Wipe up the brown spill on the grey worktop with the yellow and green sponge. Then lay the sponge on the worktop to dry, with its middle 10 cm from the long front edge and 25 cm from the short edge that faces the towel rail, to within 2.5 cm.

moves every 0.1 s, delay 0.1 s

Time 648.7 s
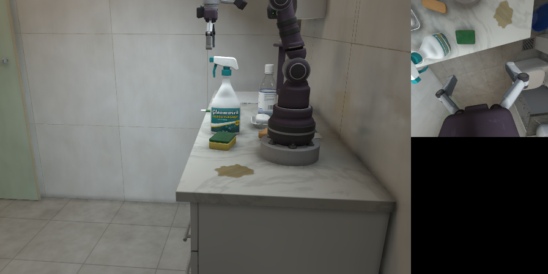C518 R500516497500600500490500400092e545484491

hold
R501503501500504500500
R503508504500511500500
R506516507500521500500
R508523511500530500500
R510528513500537500500
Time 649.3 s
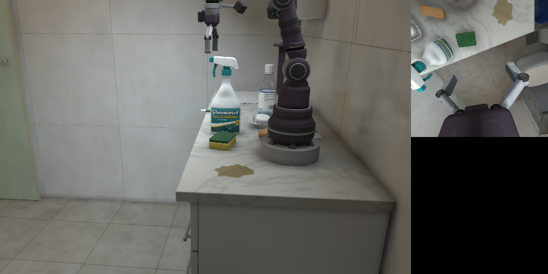C518 R501520499500600500474500403092e546483491

R511530514500540500500
R511532514500540500500
R510533513500540500500
R510535512500540500500
R510536512500540500500
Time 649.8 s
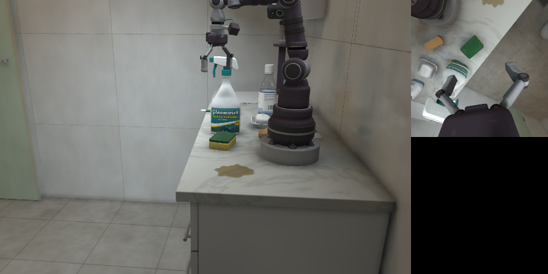C518 R505535505500600500420500440092e551482492

R510539511500540500500
R509542511500540500500
R508546510500540500500
R508550510501540500500
R507552508501538500500
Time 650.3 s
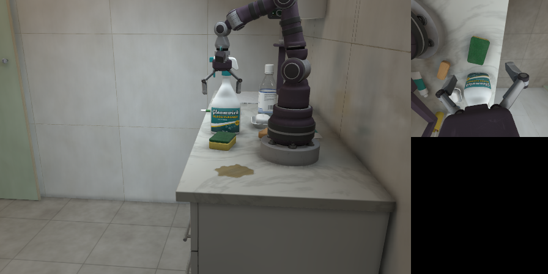C518 R509555510500600500400500498092e547483495

R505552505500534500500
R503544503500526500500
R501532502500517501500
R500519501501509501500
hold
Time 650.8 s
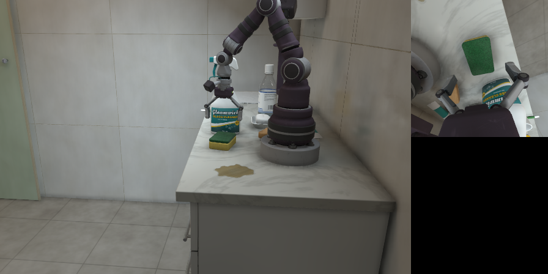C518 R510572512500600500406500533092e539487501

R500503500500501500500
hold
hold
hold
R500506500
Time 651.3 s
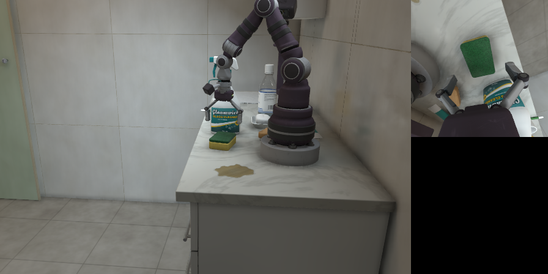C518 R510573512500600500406500535092e538488502

R500513500
R500524500
R500530500500500500460
R500529500500500500460
R500523500500500500460
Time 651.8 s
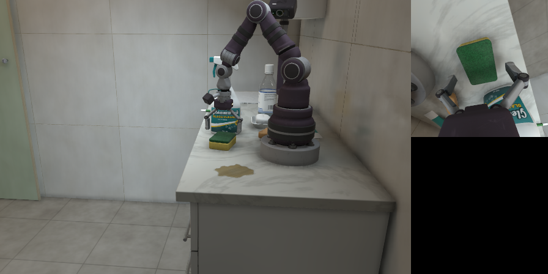C518 R510582512500600500406500535091e533492505

R500513500500500500460
R500505500500500500461
R500501500
hold
hold
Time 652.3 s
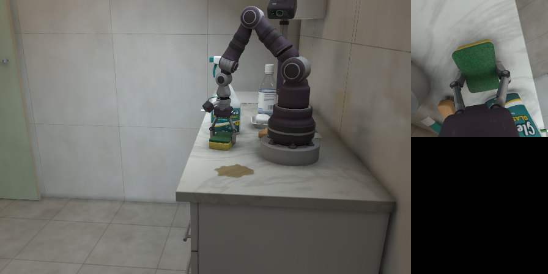C518 R510586512500600500406500535052e529496507

hold
hold
R500495499
R500489497
R500481492
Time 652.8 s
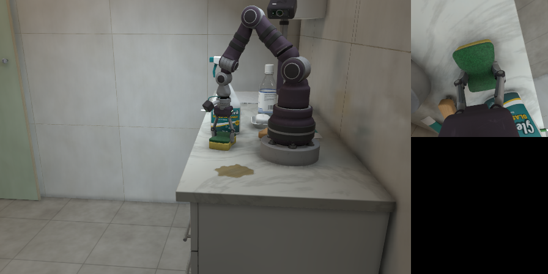C518 R510585512500600500406500535045e530495506

R501477485
R502480474
R502488463
R502495451500500500500
R503498444
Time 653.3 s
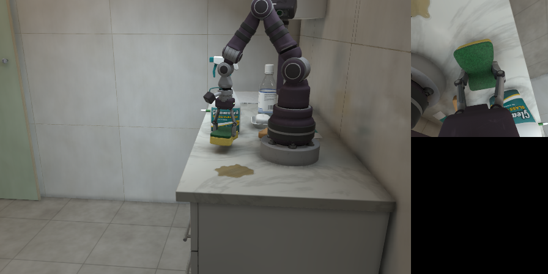C518 R511578502500600500406500535045e535490500

R503499440
R504500439
R504502443
R503504451
R502507466
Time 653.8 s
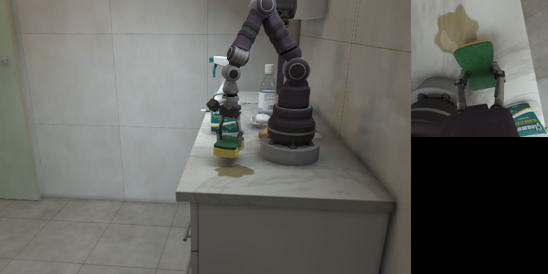C518 R513578476500600501406500535045e533489491

R501509479
R500507491
R500504496
hold
hold
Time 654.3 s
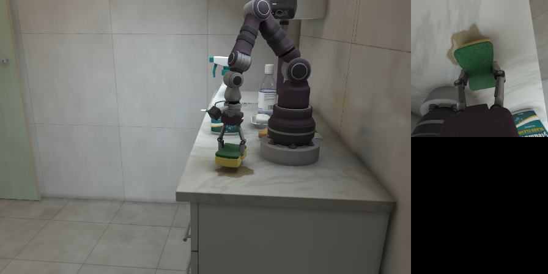C518 R514581469500600500406500535045e529492486

hold
R500505501
R500511500
R500516499
R502517497
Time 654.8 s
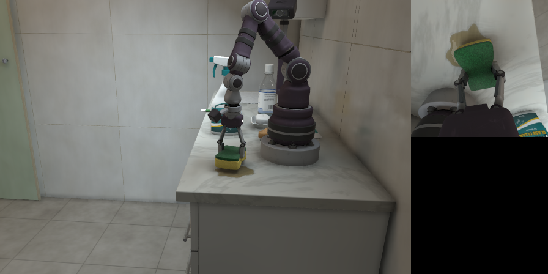C518 R514583469500600500406500535045e528493486

R506512490
R511506482
R515503474
R517502471
R518501469
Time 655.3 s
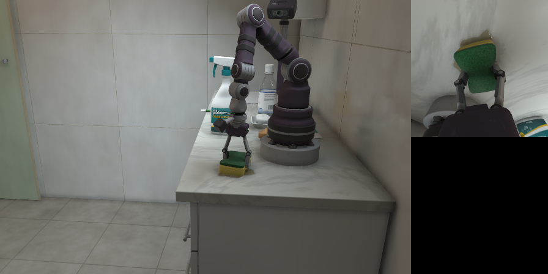C518 R518587461500600500406500535046e525497480

R515501471
R505501475
R493501482
R485501495
R482501508
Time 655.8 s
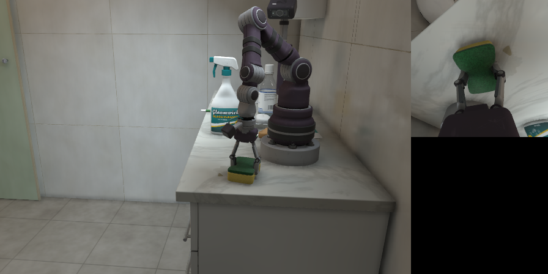C518 R520587452500600500406500535046e525498475

R481501520
R481501527
R481501531
R481501531
R484501528
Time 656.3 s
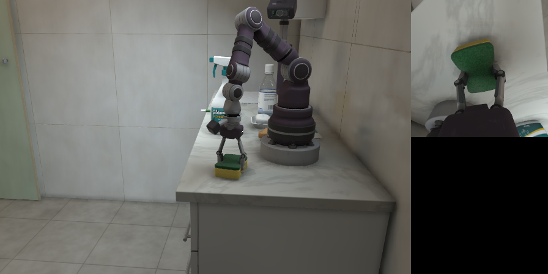C518 R512587461500600500406501535046e523498480

R487501522
R492501514
hold
hold
hold
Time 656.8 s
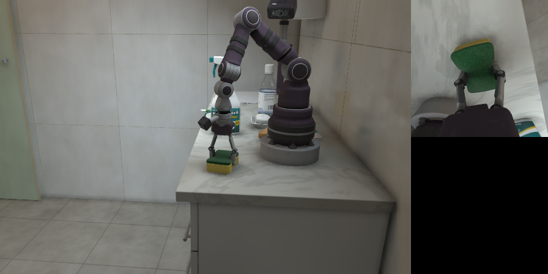C518 R508587468500600500406500535046e523498485

R500496502
R500489503
R500481507
R501476513
R501479523
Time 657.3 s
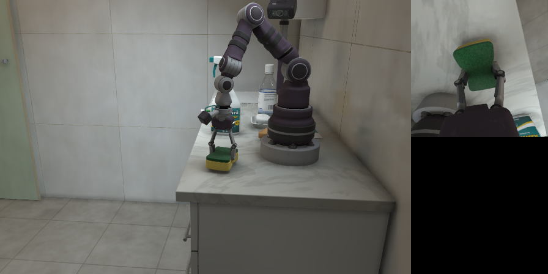C518 R508582470500600500406500535045e525495486

R501486532
R501495539
R502503541
R502512535
R501518525
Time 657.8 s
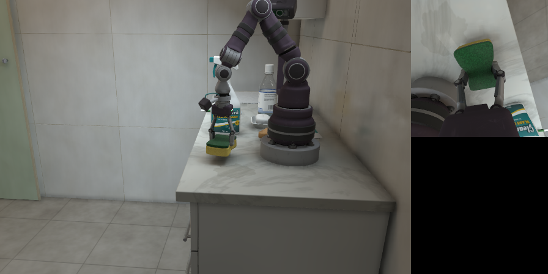C518 R508579484500600500406500535045e531490492

R501520514
R500517506
R500511502
hold
hold
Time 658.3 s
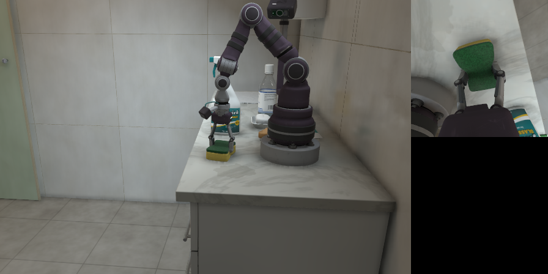C518 R508586489500600500406500535046e526495496

hold
R500501500500500500528
hold
hold
hold
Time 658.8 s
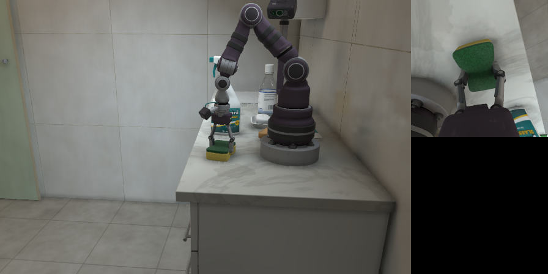C518 R508586489500600500406500535046e526495496

hold
hold
hold
hold
hold
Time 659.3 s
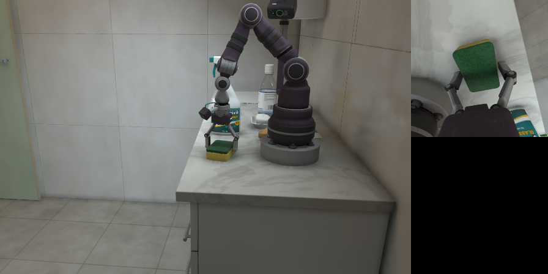C518 R508586489500600500406500535074e526495496

hold
R500498500500500500518
R500493500
R500485500
R500470500
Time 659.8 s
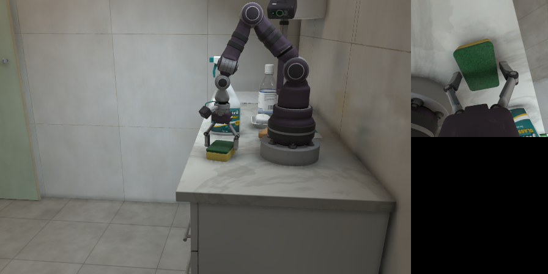C518 R508585489500600500406500535077e527494496

R500456500
R500448500
R500447500
R500457500
R500470500
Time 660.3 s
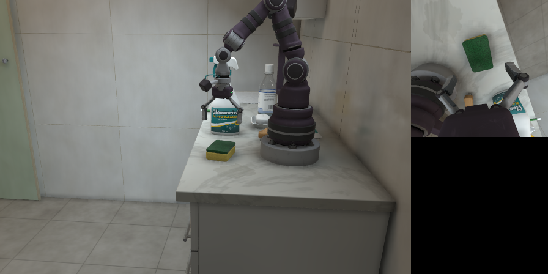C518 R508565490500600500406500535092e541485493

R501484500
hold
hold
hold
hold
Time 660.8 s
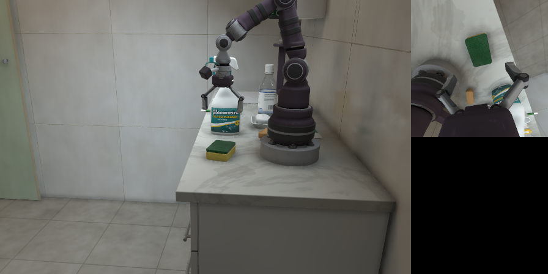C518 R508559490500600500406500535092e546483491

hold
hold
hold
hold
hold
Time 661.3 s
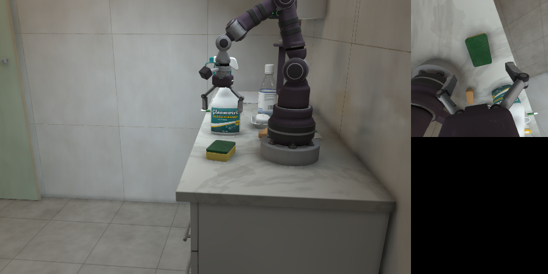C518 R508559490500600500406500535092e546483491

hold
hold
hold
hold
hold
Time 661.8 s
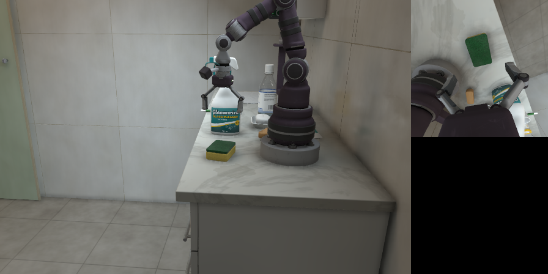C518 R508559490500600500406500535092e546483491

hold
hold
hold
hold
hold
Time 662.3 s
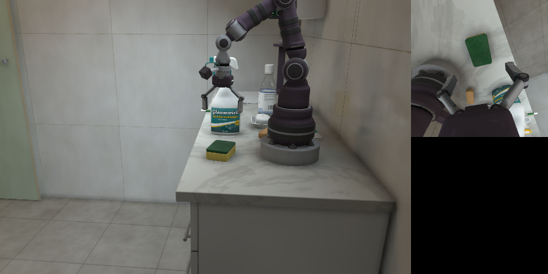C518 R508559490500600500406500535092e546483491

done
